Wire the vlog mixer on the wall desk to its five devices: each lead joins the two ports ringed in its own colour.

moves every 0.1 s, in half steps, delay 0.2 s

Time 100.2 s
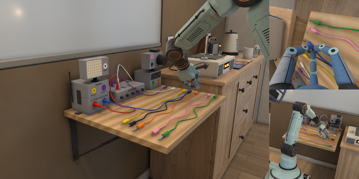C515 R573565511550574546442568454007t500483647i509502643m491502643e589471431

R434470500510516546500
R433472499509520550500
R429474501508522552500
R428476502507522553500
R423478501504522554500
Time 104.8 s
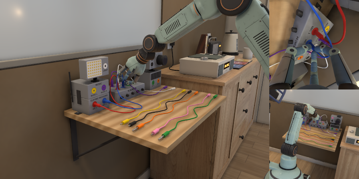C515 R487560513447573543443432545009t500483647i508506644m491505644e579477435

R500526500
R500526500
R500520500
hold
hold
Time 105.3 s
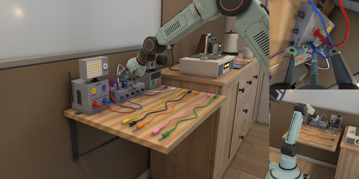C515 R487562513447573543443431545010t500482647i508507644m491507644e579478435

R500510500498500499500i508502503m493502503
R503500500500500500500i509502504m492502504
R512484497i510502504m491502504
R529468492499504502500i508502502
R557474486488516503500i501500500m500501500
R573488481474528505500i498500499m502500499
R572498462457538507500i496499499
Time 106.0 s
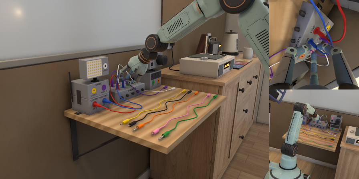C515 R491559512447572544444431546021t500482647i517509648m483509648e582475433

R561504444444546510500m502499499
R547506430436548511500
R534508420434546510500
R520510415433546509500
R509512413431544507500
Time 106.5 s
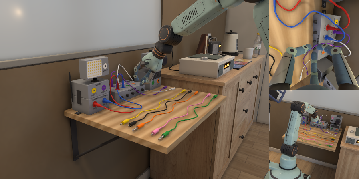C515 R507558501454583532469451582019t500482647i515508647m485509647e592468426

R499514410429542503500
R490516411427540499500
R483518414425538495500
R477520419426534494500
R473520426431530492500
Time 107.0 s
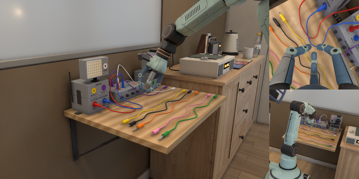C515 R511562474455589491515517597018t500482647i515508647m485508647e593467425

R471522432436526488500
R468524440449516488500
R468526450462506491500
R476522469478500496500
R483516482491498498500
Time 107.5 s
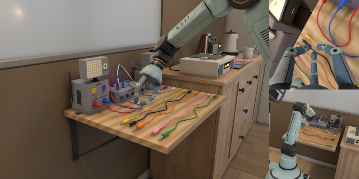C515 R505567455455578456541562567018t500482647i515508647m485508647e584473432

R492510491497498500500
R496506495
R498502499
hold
hold
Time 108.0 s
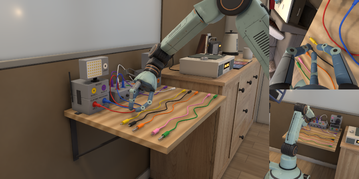C515 R500571448458572445543570557018t500482647i515508647m485508647e580477435

R492508491500498500500
R485516483502498501500
R482522478
R482526478503498500500
R486528482501498498500
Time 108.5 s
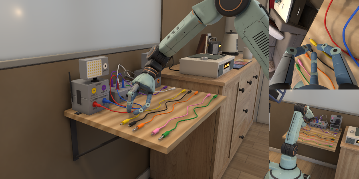C515 R498573446458572445542569558018t500482647i515508647m485508647e578478435

R491524488498498499500
R496522495497498498500
R497518498
R498510499500500497500
R498508499i501504501m499504501
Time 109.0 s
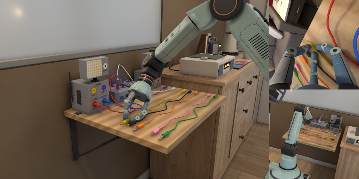C515 R495579442460572444542569559017t500482647i514507646m486507646e574481436

Ri501505502m499505502
Ri502506502m499506502
Ri491498499m509499499
Ri487496493m513496493
hold
Ri493499496m507499496
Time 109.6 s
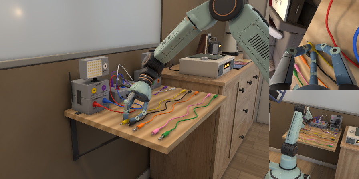C515 R495580442460573444543569559014t500483647i513504645m486504645e574481437

Rt500500499i494501497m507501497
Rt500501499
Rt500501498i493500497m507500497
hold
hold
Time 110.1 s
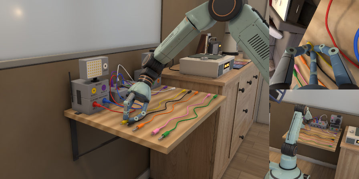C515 R494581442461573444543569559008t500482646i509502643m491502643e574482437

Rt500500501m508499496
Rm509498495
Rm510498494
Rt500500501
hold
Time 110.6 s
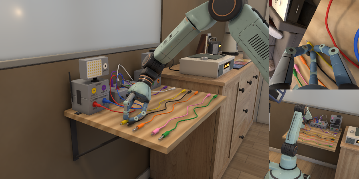C515 R494581442461573444543569559007t500483646i509502643m491502643e574482437

Rm510498495
R500494500
R502484501
R503474502
R502466504t500500499
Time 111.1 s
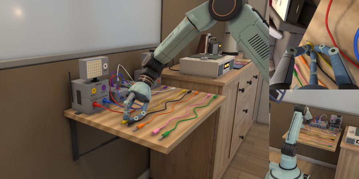C515 R495580442461573444543569559007t500483647i509502643m492502643e574481437

R502460504
R504460505t500500498
R502472504t500500499
Rt500500501
R500498500t500500501
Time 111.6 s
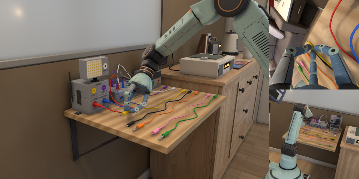C515 R495572443461573444543569559007t500483646i509502643m492502643e577478434

hold
hold
R502486501500510503500
R503472502502522507500
R503470502504532508500
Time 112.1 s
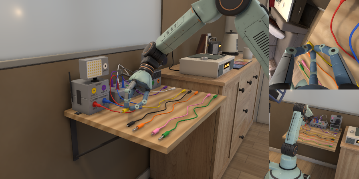C515 R495569443461573444543569559007t500483646i509502643m492502643e578478434

R500474500502542507500
R493478499501550506500
R486478502499554507500
R479480501497554508500
R476482502497554508500
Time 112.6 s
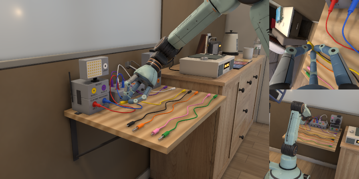C515 R495563444442571459554571546007t500483646i509502643m492502643e589469425

R473484502496554505500
R472484501495556504500
R470486502492556504500
R469488504490554503500
R468492506490552500500
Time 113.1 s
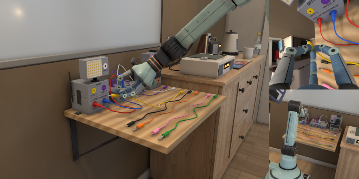C515 R487558445425566496565575508007t500483646i509502643m492502643e596465418

R468496508488554499500
R471498511490548497500
R476500512490542497500
R477502513491536498500
R477506513494528498500
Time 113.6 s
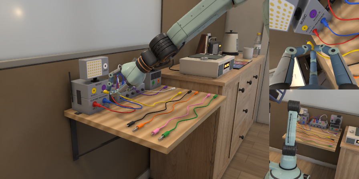C515 R479556448430567526560574469007t500483646i509502643m492502643e592466417

R479506514498516499500
R483504512
R488502509
R495502504500500500500
hold
